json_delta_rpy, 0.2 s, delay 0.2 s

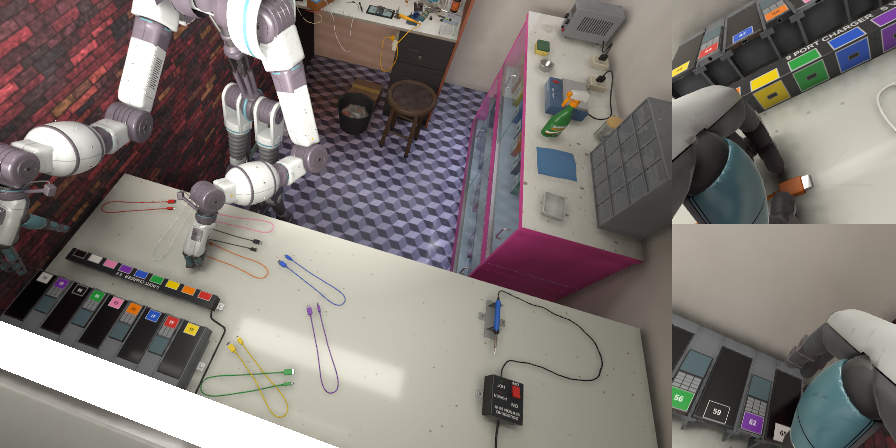R 860 -9 245, 0 0 -100, 100 0 0, 119, tips 21 -14 152, 30 130 154, 6 130 155. L 616 249 4, 2 -9 -100, -96 -27 1, 10, tips 24 -37 133, 26 -80 135, 9 -54 93. Base. Camera 854 858 1102, -46 -20 -86, -47 88 5

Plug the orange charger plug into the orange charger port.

{"left": {"position": {"x": 3.9, "y": 0.7, "z": -0.9}, "grip": 0.09}}
